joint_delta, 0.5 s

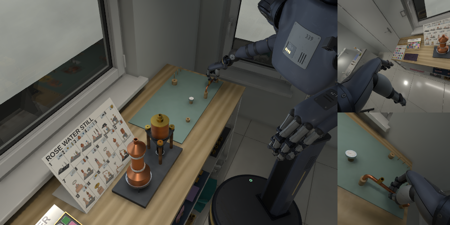R joints -49 18 39 79 57 -18 -10, 72 -607 81, 0 0 -100, 67 -74 0, 5, tips 15 36 125, 23 56 126, 7 56 126, -10 40 62, -21 39 56. L joints 49 79 -10 128 83 -99 40, 410 350 639, 0 0 -100, -100 0 0, 96, tips 15 12 123, 21 -106 124, 4 -106 125, -13 -107 122, -28 -104 102. Torso joints 920. Base. Camera 810 645 1077, -26 -70 -66, -94 33 2

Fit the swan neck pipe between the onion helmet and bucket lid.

R464446593696377351617495t502517494i499493498m499491496r500501495l500501496 L501499499499499499500500 B500500500
